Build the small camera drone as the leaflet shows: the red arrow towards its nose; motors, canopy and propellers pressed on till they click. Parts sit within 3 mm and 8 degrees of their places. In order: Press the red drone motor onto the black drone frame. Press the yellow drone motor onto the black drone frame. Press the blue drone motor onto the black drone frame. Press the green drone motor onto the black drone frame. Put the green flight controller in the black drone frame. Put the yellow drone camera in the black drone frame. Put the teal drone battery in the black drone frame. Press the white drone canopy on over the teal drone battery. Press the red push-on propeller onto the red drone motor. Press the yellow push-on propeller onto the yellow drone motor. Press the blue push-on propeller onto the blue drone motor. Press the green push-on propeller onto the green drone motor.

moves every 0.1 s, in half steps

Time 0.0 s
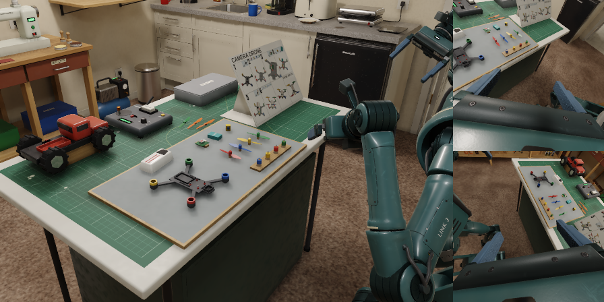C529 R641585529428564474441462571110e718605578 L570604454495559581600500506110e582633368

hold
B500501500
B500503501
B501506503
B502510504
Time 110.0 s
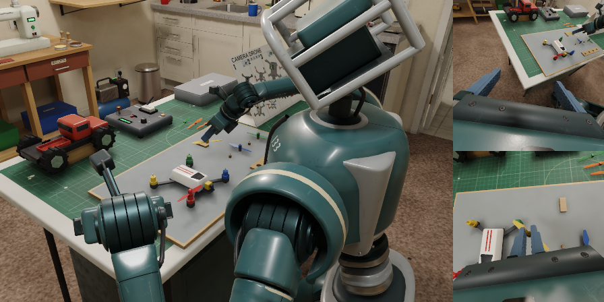C529 R486641520443578525539500592011e587595536 L460604376474559576595500532110e496633296

R434500427500464500500
R434504427500464500500
R434508427500464500500
R437510430500464500500e430498495
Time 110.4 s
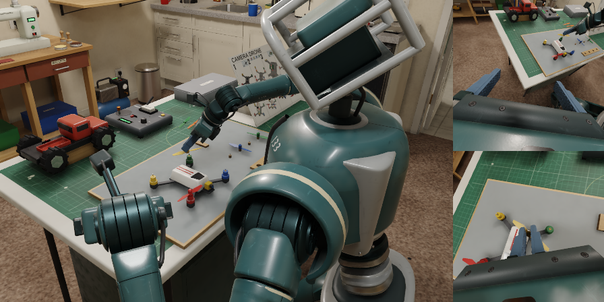C529 R471642504439579508513499599011e570596537 L460604376474559576595500532110e496633296

R442514433499464501500
R450516442499464501500
R460518452500466500500
R473518467500472500500
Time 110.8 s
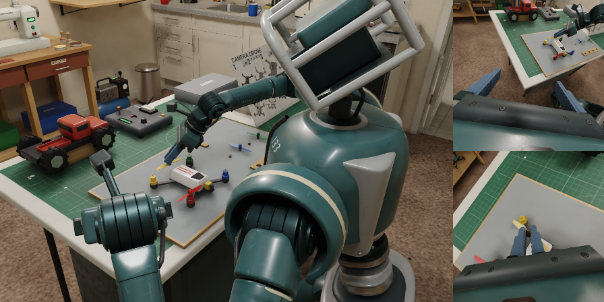C529 R460645491439579492486500599011e558597535 L460604377474559576595500532110e495633296

R485516481500478500500
R493508490499486501500
hold
hold
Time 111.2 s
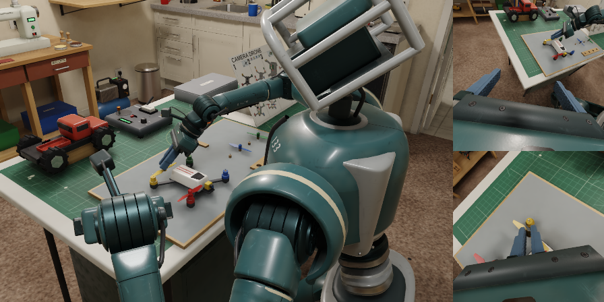C529 R458648488440578484475500597011e556598534 L460604376474559576595500532110e495633296

hold
hold
R491500497
R481502496
R469502495501502499500
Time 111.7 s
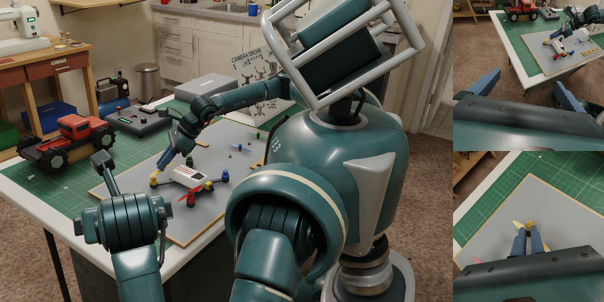C529 R455648488440578485475500597011e554598534 L460604376474559576595500532110e495633296

R463502493
R470504494500502500500
R480506498
R490508499
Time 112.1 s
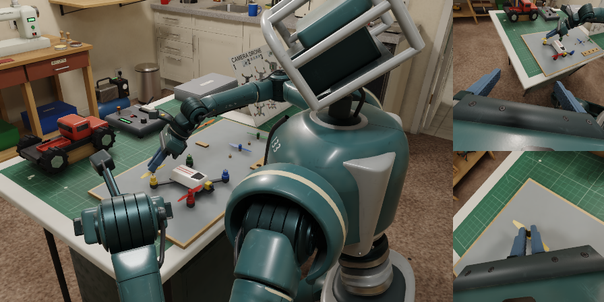C529 R449649487440579486476500597011e548599531 L460604376474559576595500532110e495633296

R496510499
R500512500
R500512500
R501508501
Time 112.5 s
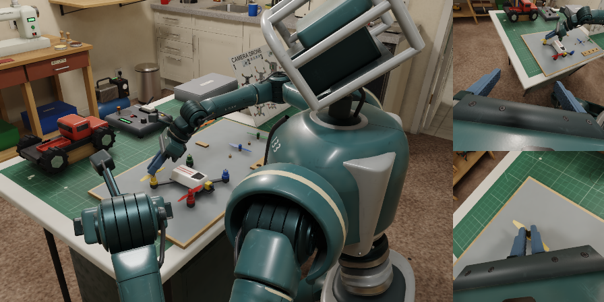C529 R449651487440579486476500597011e548600531 L460604376474559576595500532110e495633296

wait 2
R500500500
R500502500
R500510500
R500518500
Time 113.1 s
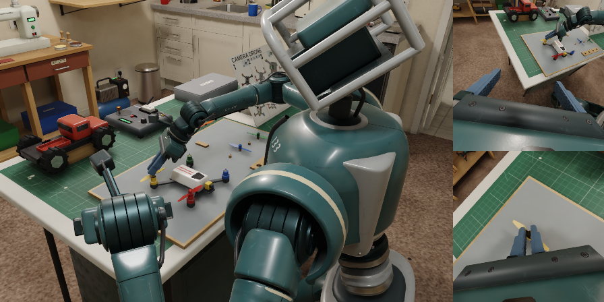C529 R449652487439578486476499597011e548601531 L460604376474559576595500532110e495633296

R500524500e500502500
R501530501
hold
R501530501
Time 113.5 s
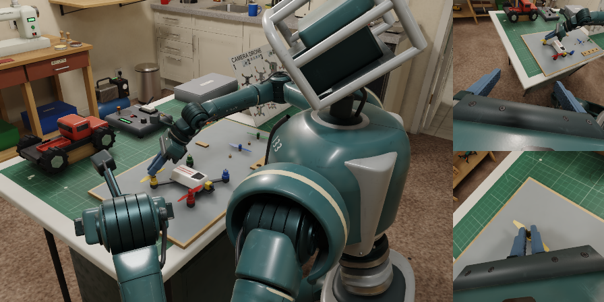C529 R449652487438577485476499597011e548600531 L461604376474559576595501532110e496633296

hold
hold
R501516501
R501504501500500494513
R500502500
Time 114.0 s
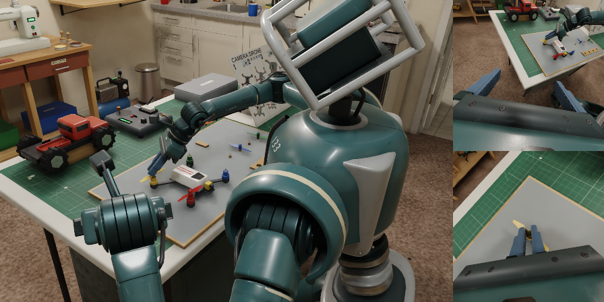C529 R449652487440578485476500597017e548600531 L460604376474559576595500532110e496633296

R500500500
hold
R500496500
R503488503
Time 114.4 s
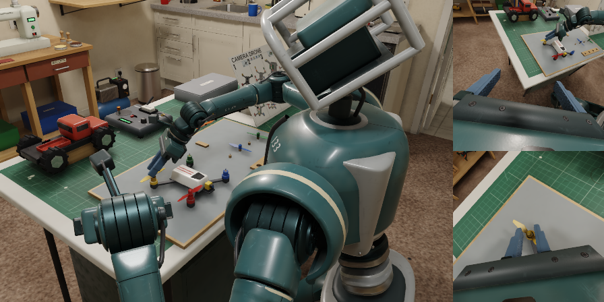C529 R449652487440579485476500597024e548600531 L460604376474559576595500532110e495633296

R510480507500502500500
R522482520500510500500
R537488534500520500510
R550492546500528500500
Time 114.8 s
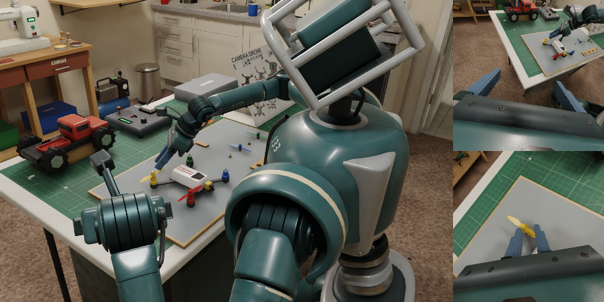C529 R455648493438578492487500599029e553599533 L460604376474559576595500532110e496633296

R557494553499534499500
R563498556500536497500
R564500557500536497500e563490512
R564500557500536500500
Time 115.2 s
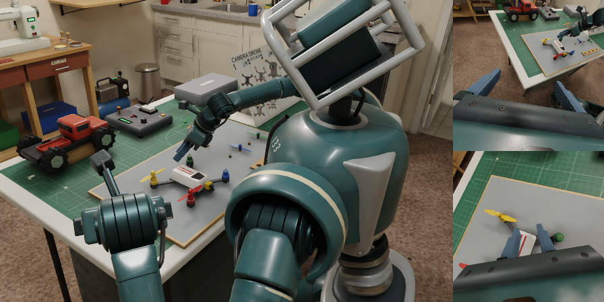C529 R469647505439579508514501599034e567598536 L460604376474559576595500532110e496633296

R566500558501536499500
R566502558500536497500
R564502557499536499500
R564504557500536500500
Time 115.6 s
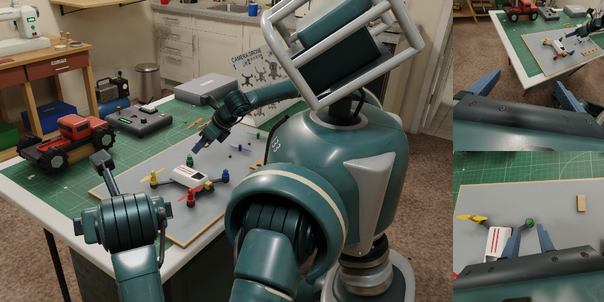C529 R483647518444579524540501592034e581597537 L460604376474559576595500532110e495633296

R566504558501536499500
R567506557500536497500
R566508556500536497500
R566508556500536500500
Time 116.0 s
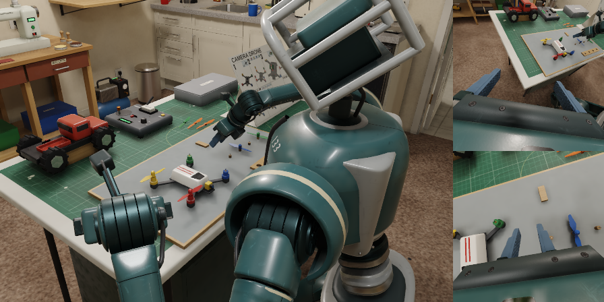C529 R498649530453580538564500577034e593597535 L460604376474559576595500532110e495633296

R566510556500536500500
R566512553500536497500
R560514547500536497500
R550514541500538500500
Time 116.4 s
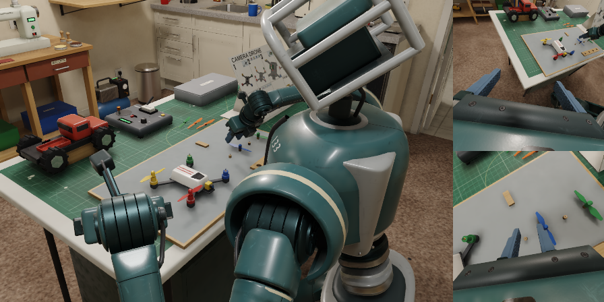C529 R512651541466580549583500556034e602596532 L460604376474559576595500532110e495633296

R541514532500536500500
R531512523500530497500
R522510515500524497500
hold
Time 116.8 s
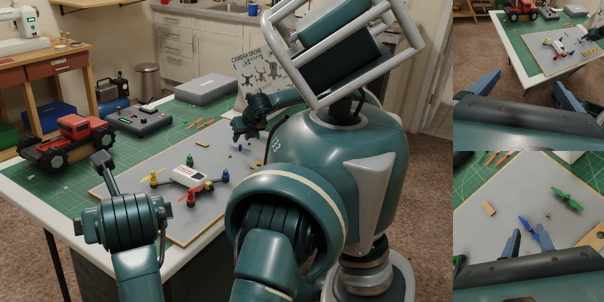C529 R518654546478581555593500538034e602596532 L460604376474559576595500532110e495633296

hold
R500500500500500500500
hold
R499502501
R497506506
R497514509
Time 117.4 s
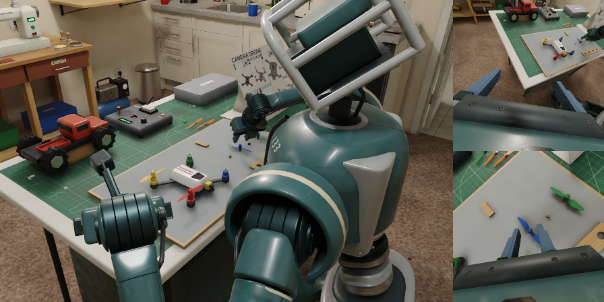C529 R517655547478581555593500538034e602596532 L460604376474559576595500532110e495633296

R498522511
R496526513
R496524507
R497516503
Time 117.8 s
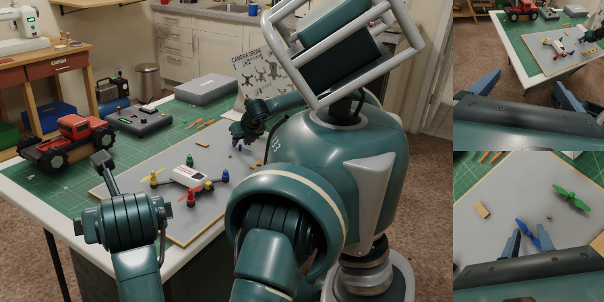C529 R517660549478581555593500538034e601597533 L460604377474559576595500532110e495633296

R500508500
hold
R500500500
R500500500500500500466
